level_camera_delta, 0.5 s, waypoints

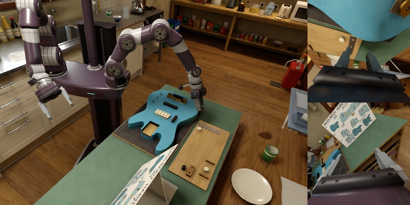R -376 594 678, 61 49 -62, -79 37 -49, 94. L 311 713 903, 31 94 -15, 43 0 90, 48. Base. Camera 1684, 4 61 79, 100 -6 0

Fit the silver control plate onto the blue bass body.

R500500500 L564531431490511482500 B500500500
